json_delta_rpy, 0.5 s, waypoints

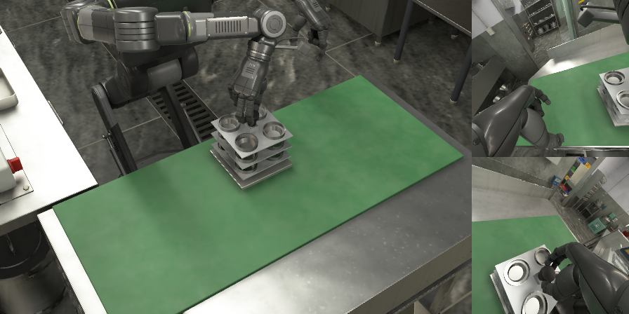R 488 14 177, 0 1 -100, 49 -87 0, 28, tips 13 25 124, 24 68 125, 6 67 125, -10 42 57, -22 42 51. L 398 246 223, 7 -19 -98, -94 -34 0, 44, tips 15 -6 124, 15 -87 125, 6 -43 74, -10 -40 66, -21 -38 59. Base. Camera 1326 -574 1079, -58 38 -72, 54 84 1

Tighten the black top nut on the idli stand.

{"right": {"position": {"x": 1.5, "y": -1.0, "z": -0.5}, "rotation": {"roll": -0.4, "pitch": 0.1, "yaw": 26.2}, "grip": 0.36, "thumb": {"thumb_x": 0.1, "thumb_y": -4.3, "thumb_z": 0.1}, "index": {"index_x": 0.2, "index_y": 3.2, "index_z": -0.2}, "middle": {"middle_x": -0.1, "middle_y": 2.8, "middle_z": 0.1}, "ring": {"ring_x": 1.0, "ring_y": -0.2, "ring_z": 0.3}, "little": {"little_x": 0.0, "little_y": -1.0, "little_z": 0.0}}, "left": {"position": {"x": 0.8, "y": -0.7, "z": -0.1}, "thumb": {"thumb_x": 0.0, "thumb_y": -0.1, "thumb_z": 0.0}, "index": {"index_x": 0.0, "index_y": 0.2, "index_z": 0.0}, "middle": {"middle_x": 0.0, "middle_y": -0.2, "middle_z": -0.3}, "ring": {"ring_x": 0.0, "ring_y": 0.0, "ring_z": -0.4}, "little": {"little_x": 0.4, "little_y": -0.1, "little_z": -0.5}}, "base": {"forward": 0.0, "left": 0.1, "turn_left": 0.0}}
